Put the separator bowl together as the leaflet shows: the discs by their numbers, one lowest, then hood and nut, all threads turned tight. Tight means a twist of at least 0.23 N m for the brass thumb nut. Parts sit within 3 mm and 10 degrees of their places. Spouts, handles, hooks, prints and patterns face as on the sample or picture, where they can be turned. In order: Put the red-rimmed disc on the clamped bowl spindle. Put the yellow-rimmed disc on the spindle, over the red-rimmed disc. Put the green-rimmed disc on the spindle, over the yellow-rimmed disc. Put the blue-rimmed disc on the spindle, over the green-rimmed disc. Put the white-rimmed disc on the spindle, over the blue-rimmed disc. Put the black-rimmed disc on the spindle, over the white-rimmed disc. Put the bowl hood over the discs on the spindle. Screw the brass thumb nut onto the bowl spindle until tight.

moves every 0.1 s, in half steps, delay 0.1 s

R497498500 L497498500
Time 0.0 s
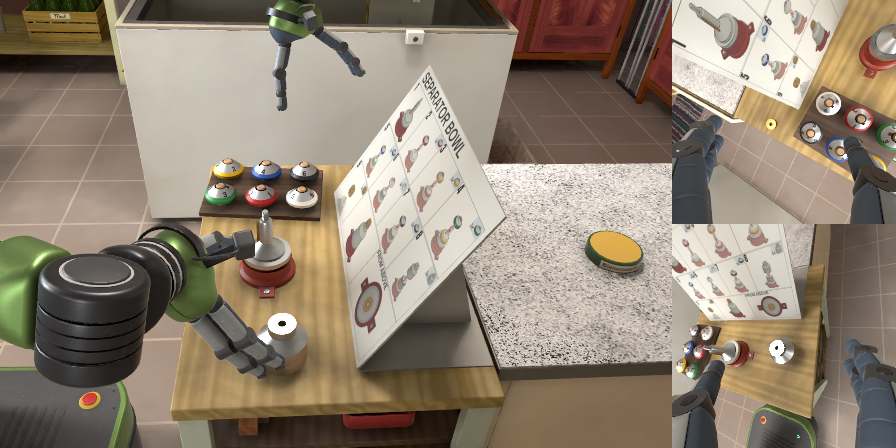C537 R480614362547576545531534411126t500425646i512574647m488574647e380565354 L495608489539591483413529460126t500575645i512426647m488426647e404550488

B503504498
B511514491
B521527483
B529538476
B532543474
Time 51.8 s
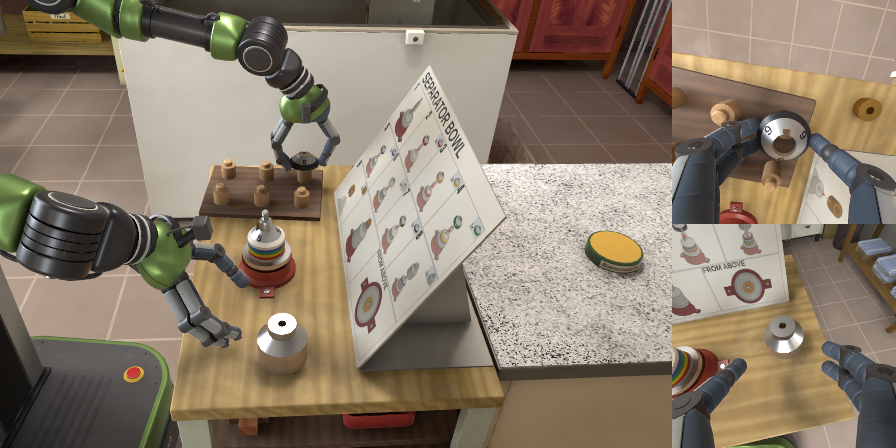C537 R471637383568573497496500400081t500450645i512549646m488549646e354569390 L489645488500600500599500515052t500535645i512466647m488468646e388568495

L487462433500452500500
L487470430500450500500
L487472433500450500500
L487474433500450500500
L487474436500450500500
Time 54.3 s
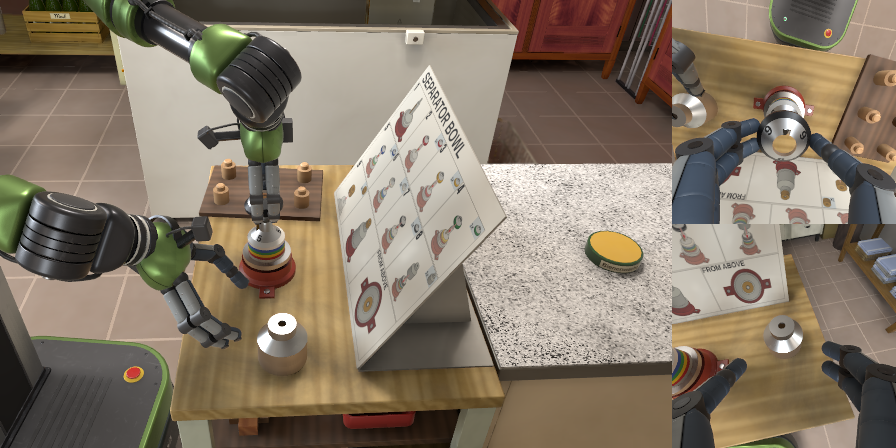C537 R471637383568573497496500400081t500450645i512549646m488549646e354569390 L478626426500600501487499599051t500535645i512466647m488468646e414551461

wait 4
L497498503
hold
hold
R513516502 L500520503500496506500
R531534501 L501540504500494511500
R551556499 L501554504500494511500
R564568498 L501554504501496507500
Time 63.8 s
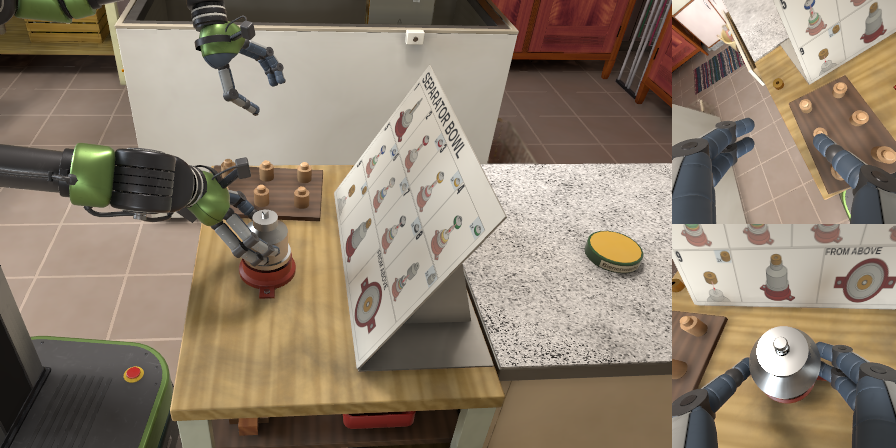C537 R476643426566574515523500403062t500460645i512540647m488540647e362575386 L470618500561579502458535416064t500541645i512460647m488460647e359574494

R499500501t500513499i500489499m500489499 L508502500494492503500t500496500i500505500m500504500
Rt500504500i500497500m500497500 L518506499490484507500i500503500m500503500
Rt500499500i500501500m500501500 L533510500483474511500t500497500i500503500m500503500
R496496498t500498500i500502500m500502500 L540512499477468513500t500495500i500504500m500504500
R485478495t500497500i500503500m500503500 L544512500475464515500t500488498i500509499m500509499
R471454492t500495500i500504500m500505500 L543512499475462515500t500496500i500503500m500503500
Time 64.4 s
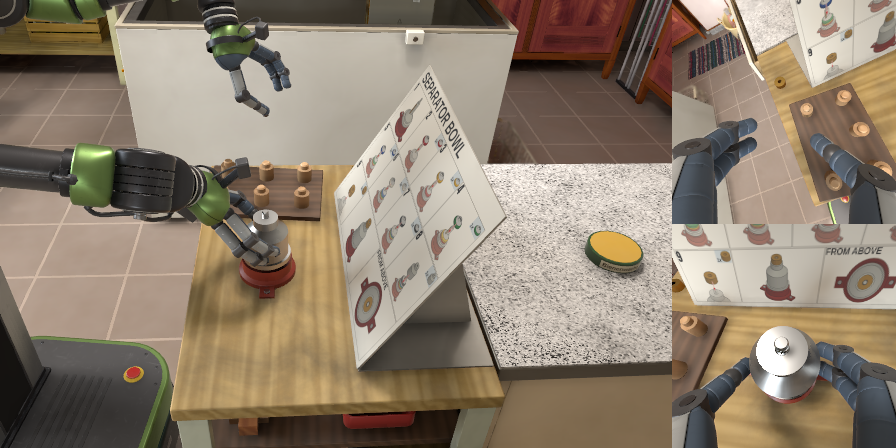C537 R476643426566574515523500403066t500458645i512542647m488541647e363575386 L474620500557582502467525409057t500537645i512463647m488463647e364575496

R454428480t500493500i500506500m500506500 L541512500475462515500t500503500i500499500m500499500
R445412464499502501500 L538512497475462515500
R450420434496502501500t500497500i500503500 L538510500478460515500
R464438408491504502500 L540510499478460515500
R479462386487506504500 L538512500480460516500
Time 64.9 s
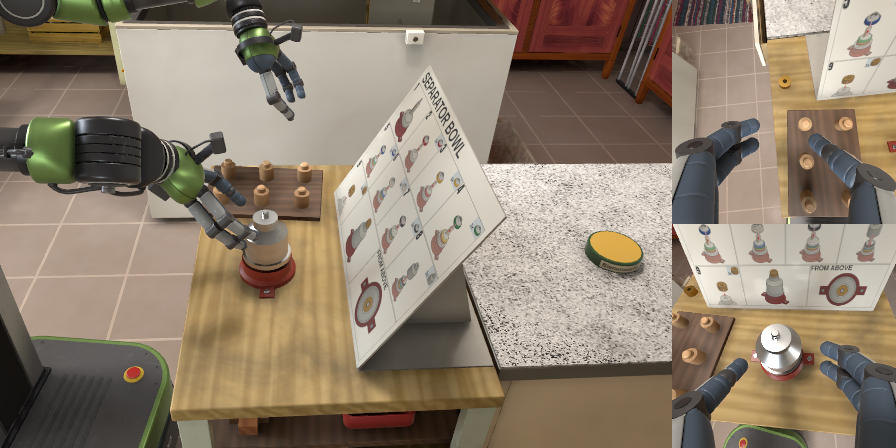C537 R468630421565574514522499402079t500451645i512548647m488547647e351574385 L483623500546589502493505400054t500536645i512465647m488465647e374575498

R488474378483506505500 L540512499481460515500
R493482374480508505500 L538512500482458516500
R493484374479508506500 L537510499484458515500
R491484372477508505500 L537508499484456515500
R493482371477508505500 L535510500485456514500
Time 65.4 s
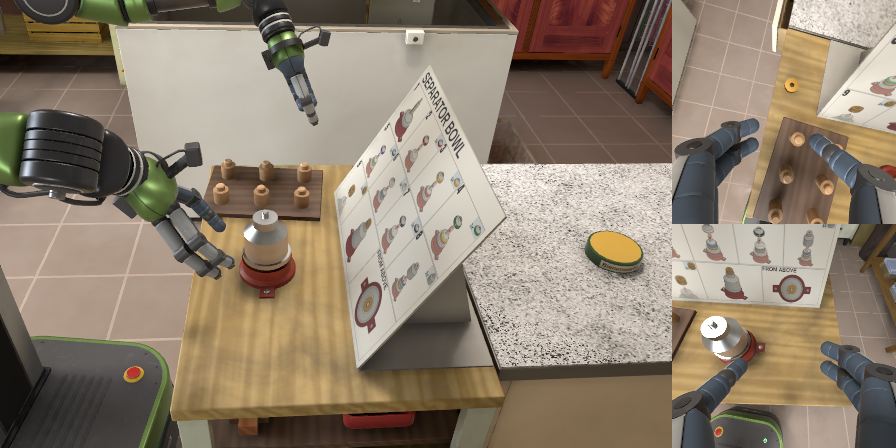C537 R465623395563577503518489402079t500451645i512548647m488547647e347573389 L492626500535594501524492403055t500537645i512465647m488465647e383574500

R493482371477508505500 L535510500487456515500
R494484372479508506500 L537512499487458515500
R494484381480508505500 L538510497488456516500
R495486391483506505500 L538512500489456515500
R494488411487506504500 L538512500492456515500
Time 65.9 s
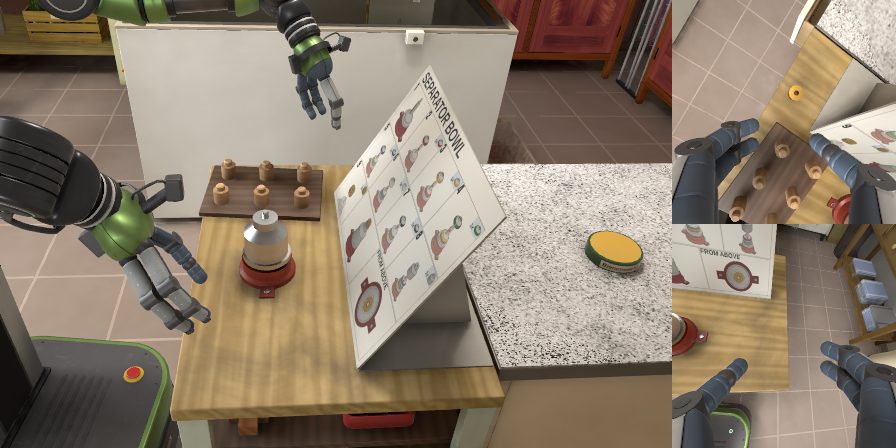C537 R463620368560579488514474404079t500451645i512548647m488547647e352574392 L499629500523597501554488417055t500537645i512465647m488465647e392572501

R494490432490504504500 L538512500492456515500
R496494460 L540510499492456515500
L540512499494454514500
R499498496 L540514499495454515500
L540518499498456515500
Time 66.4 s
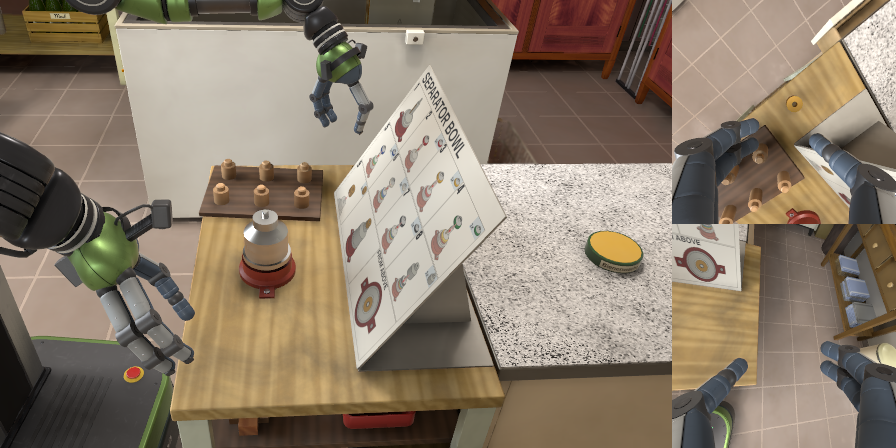C537 R462618354558579481512468406079t500451645i512548647m488547647e357575391 L508632500511599500580492440055t500537645i512465647m488465647e402569501

L537524502498458515500
L530530500498462513500
L521538499500474508500
L513542499
L504532502
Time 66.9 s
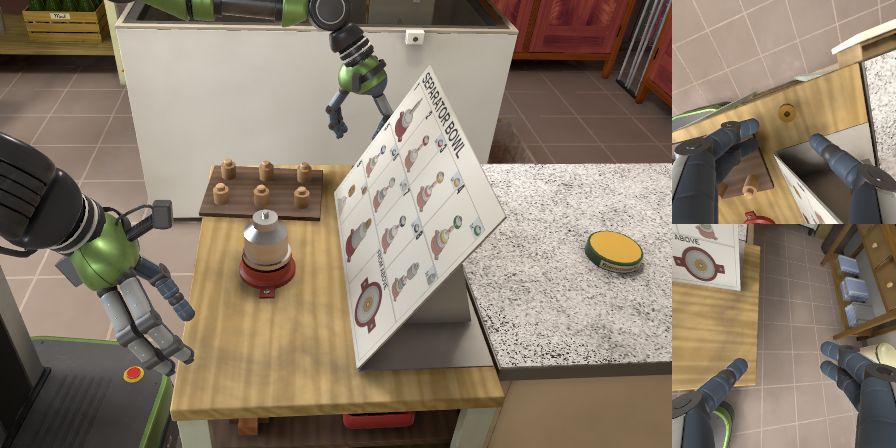C537 R462618354558579481512468406079t500451645i512548647m488547647e357575391 L515637500500600500594500466055t500537645i512465647m488465647e414564500

hold
hold
hold
hold
hold
hold
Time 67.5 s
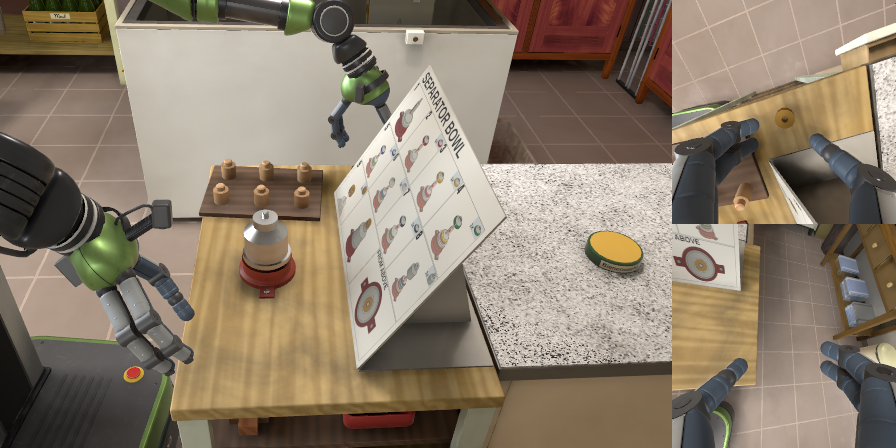C537 R462618354558579481512468406079t500451645i512548647m488547647e357575391 L516642500499600500595501468055t500537645i512465647m488465647e416563500

L500526500t500495500i500505500m500505500
L501550499
L501568499i500505500m500505500
L501566499t500496500i500505500m500505500
L500554500t500496500i500505500m500505500
L497538500t500496500i500505500m500505500
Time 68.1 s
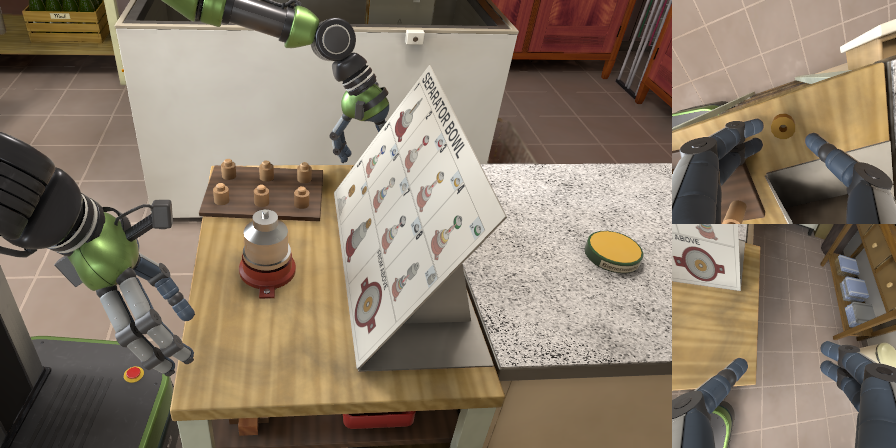C537 R462618354558579481512468406079t500451645i512548647m488547647e357575391 L517651500499600500595501468045t500532645i512470647m488470647e422559500

L497520500t500496500i500505500m500505500
Lt500496500i500505500m500505500
Lt500496500i500505500m500505500
Lt500496500i500505500m500505500
Lt500496500i500505500m500505500
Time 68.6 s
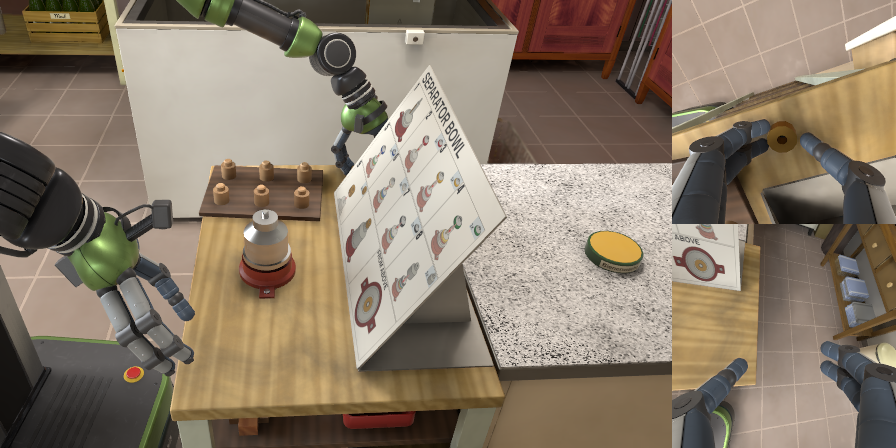C537 R462618354558579481512468406079t500451645i512548647m488547647e357575391 L517657500499600500595501467031t500526645i512477647m488477647e426556501

Lt500496500i500505500m500505500
Lt500501501i500501500m500505500
L497496500t500497499i500503499m500503499
L497490500t500491497i500507497m500506497
L497484500t500485494i500511496m500509496
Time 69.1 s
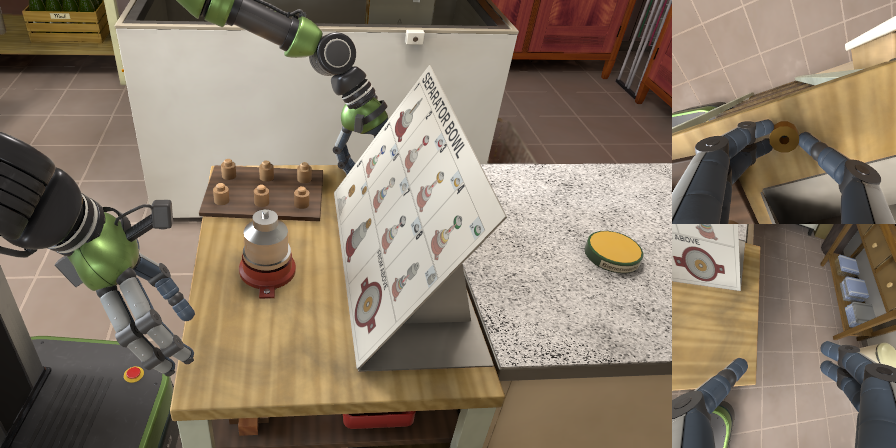C537 R462618354558579481512468406079t500451645i512548647m488547647e357575391 L517657500499600500595501468026t500524646i512481647m488482647e426556501

Lt500485494i500511496m500510496
Lt500486495m500511496
L497494500i500512496
hold
hold
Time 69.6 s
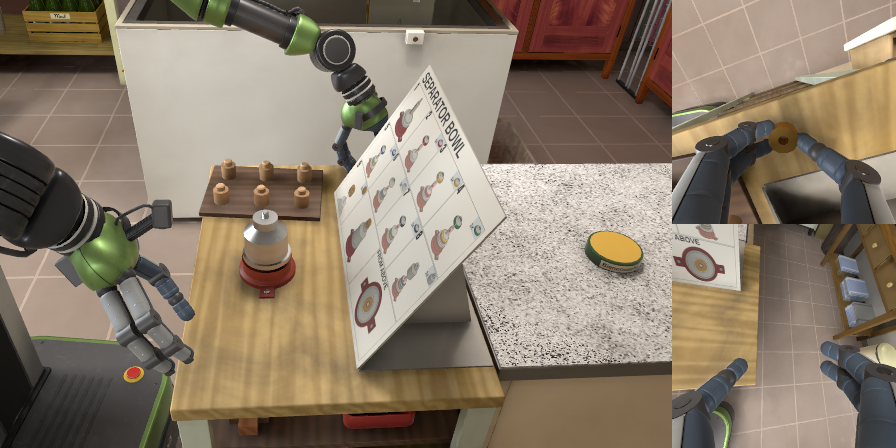C537 R462618354558579481512468406079t500451645i512548647m488547647e357575391 L517655500499600500595501468023t500521644i512482646m488482646e424557501

L497496500
R497488500e500490500 L497486500e503488500
R497472500e500474500 L497470500e503472500
R497454500e500458500 L497454500e503456500
R497450500e501450499 L497448500e506446500
R497458500e501456499 L497456500500498500500e506452500
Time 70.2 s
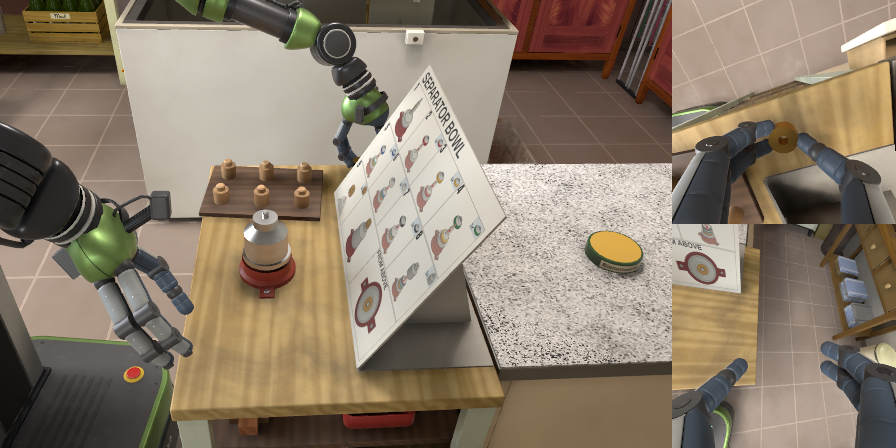C537 R462614354558579481512468406079t500451645i512548647m488547647e357571391 L517651500499600500595501467023t500521644i512482646m488482646e424554500

R497474500e501472499 L497472500e506468500
hold
R500496500
hold
hold
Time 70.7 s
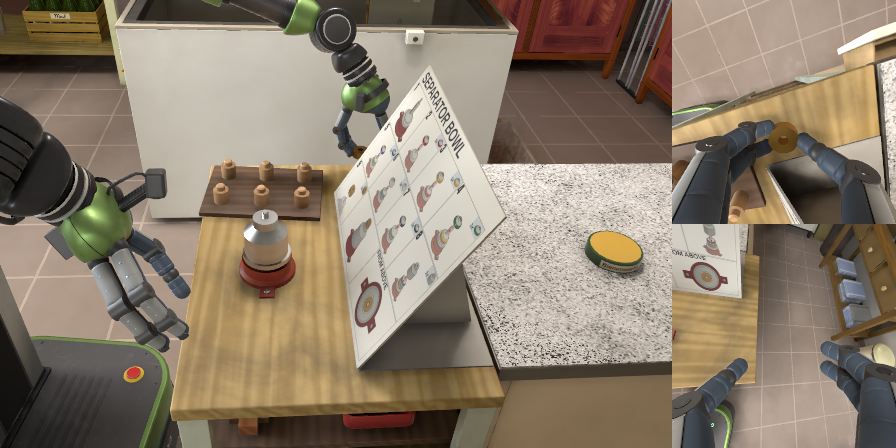C537 R462609354558579481512468406079t500451645i512548647m488547647e357565391 L517646500499600500595501468023t500521644i512482646m488482646e424548500

hold
L472492499
L444486492499502499500
L413480471500506500500
L405474446500512500500
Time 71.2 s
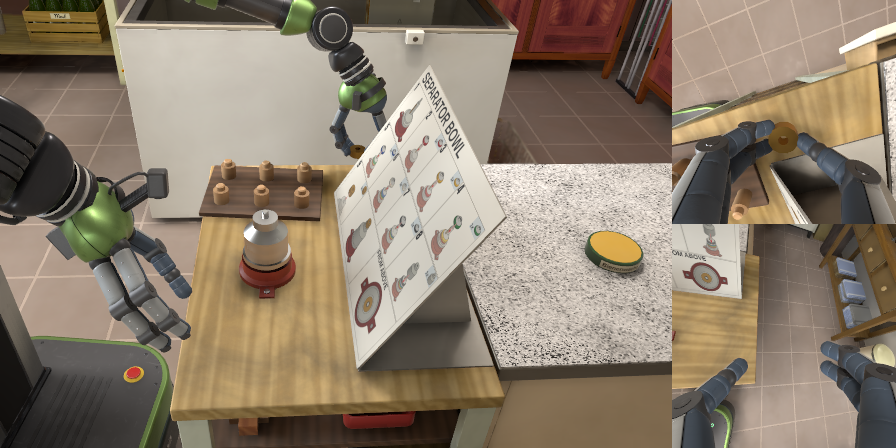C537 R463609354558579481512468406079t500451645i512548647m488547647e357565391 L513645500499600500595501468023t500521644i512482646m488482646e418552500

L413468414500516500500
L432462394500518500500
L451458379500520500500
L460456374500520500500
L461456372497520500500
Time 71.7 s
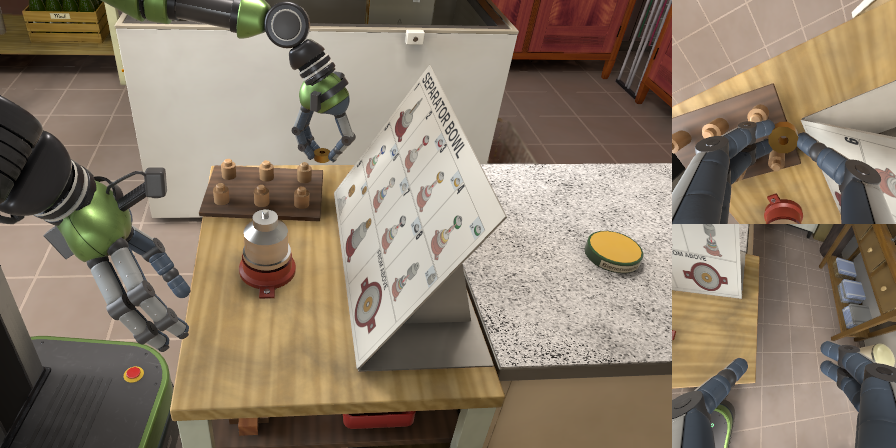C537 R462609354558579481512468406079t500451645i512548647m488547647e357565391 L497638482500600500591500458023t500521644i512482646m488482646e397562495

L461456372497520500500
L461454372497520500500
L460456371500522500500
L459458372500520500500
L457462374500520500500
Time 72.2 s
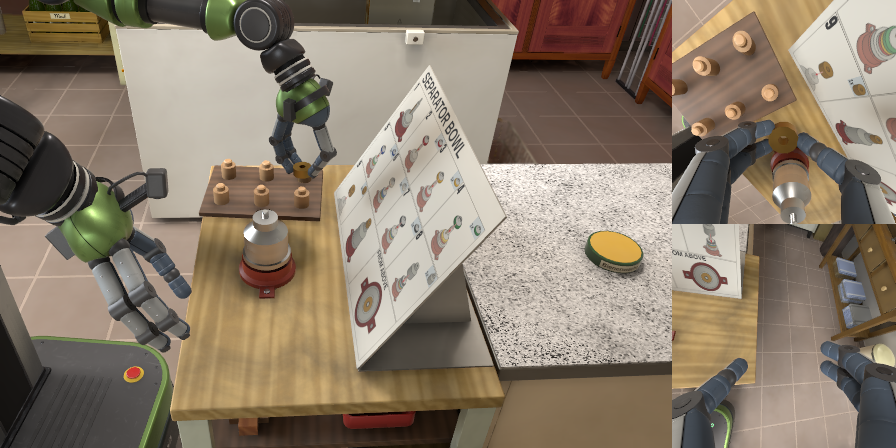C537 R462609354558579481512468406079t500451645i512548647m488547647e357565391 L489629455500600500583500445022t500521644i512482646m488482646e392563490

L457474382497518500500
L455486392497516500500
L460498415499512501500
L466502436500508500500
L477502464
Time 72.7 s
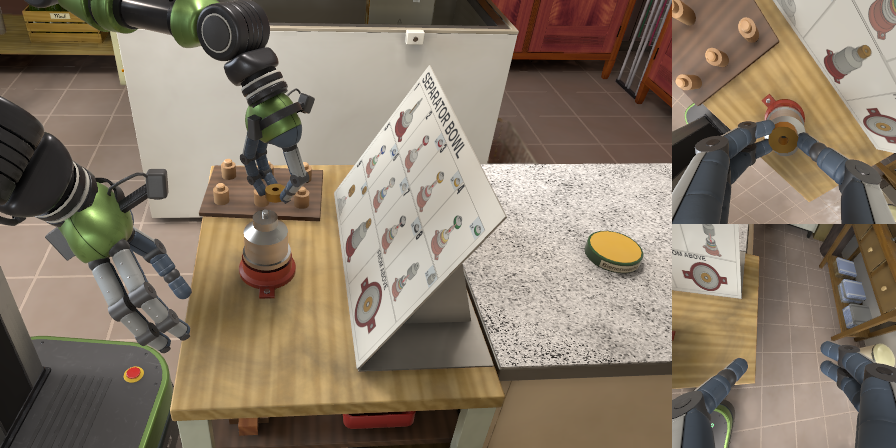C537 R462609354558579481512468406079t500451645i512548647m488547647e357565391 L480625430500600500576500435022t500521644i512482646m488482646e391563485

hold
L497498497
hold
hold
hold
